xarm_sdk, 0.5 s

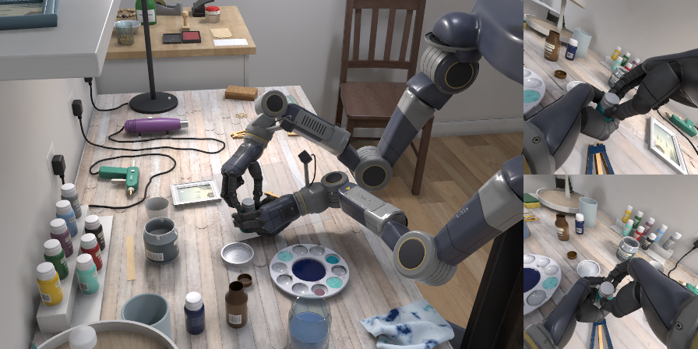R 558 -138 76, -11 33 -94, 91 41 4, 29, tips 17 24 124, 22 71 125, 6 66 123, -10 43 56, -22 42 51. L 573 -148 35, 77 -50 -41, -57 -81 -9, 9, tips 19 -35 121, 20 -60 123, 6 -58 123, -11 -45 57, -22 -41 51. Camera 693 847 768, -14 -84 -53, -99 16 2
right.set_servo_cartesian([557.7, -137.7, 75.6, 177.5, -20.4, 115.2])
right.set_gripper_position(260)
right.move_thumb(16.8, 23.9, 123.8)
right.move_index(22.4, 70.8, 125.5)
right.move_middle(5.8, 65.7, 123.4)
right.move_ring(-10.2, 43.4, 55.8)
right.move_little(-22.1, 42.1, 50.5)
left.set_servo_cartesian([572.8, -147.9, 35.0, -168.3, -65.3, -45.9])
left.set_gripper_position(76)
left.move_thumb(18.6, -35.5, 121.2)
left.move_index(20.1, -59.7, 122.7)
left.move_middle(6.1, -58.4, 123.4)
left.move_ring(-10.6, -44.6, 57.0)
left.move_little(-22.2, -41.1, 50.5)

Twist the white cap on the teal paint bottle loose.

right.set_servo_cartesian([557.7, -137.5, 75.7, 177.4, -20.5, 115.1])
right.set_gripper_position(341)
right.move_thumb(15.5, 20.2, 124.1)
right.move_index(23.7, 73.5, 125.7)
right.move_middle(6.7, 73.0, 125.4)
right.move_ring(-10.1, 40.9, 61.1)
right.move_little(-20.9, 38.4, 57.0)
left.set_servo_cartesian([572.9, -147.7, 35.0, -168.2, -65.4, -45.9])
left.set_gripper_position(390)
left.move_thumb(15.6, -17.5, 124.2)
left.move_index(23.5, -75.8, 125.8)
left.move_middle(6.4, -77.6, 125.5)
left.move_ring(-10.3, -41.5, 63.0)
left.move_little(-21.5, -39.1, 58.5)
